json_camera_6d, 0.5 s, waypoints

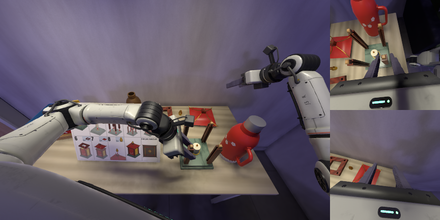R 371 -132 584, -9 0 100, 99 -9 9, 60. L 104 165 443, 56 58 59, 0 71 -70, 38. Base. Camera 585, 0 -70 -71
{"right": {"position": [0.371, -0.132, 0.584], "rotation": [-0.090, -0.996, -0.008, 0.992, -0.090, 0.092], "gripper": 0.060}, "left": {"position": [0.104, 0.165, 0.443], "rotation": [0.831, -0.393, -0.393, 0.004, 0.711, -0.703], "gripper": 0.038}, "base": [0.000, 0.000, 0.000]}

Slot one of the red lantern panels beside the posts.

{"right": {"position": [0.371, -0.132, 0.584], "rotation": [-0.090, -0.996, -0.008, 0.992, -0.090, 0.092], "gripper": 0.060}, "left": {"position": [0.058, 0.052, 0.361], "rotation": [0.759, -0.629, -0.166, 0.402, 0.654, -0.641], "gripper": 0.034}, "base": [0.000, 0.000, 0.000]}
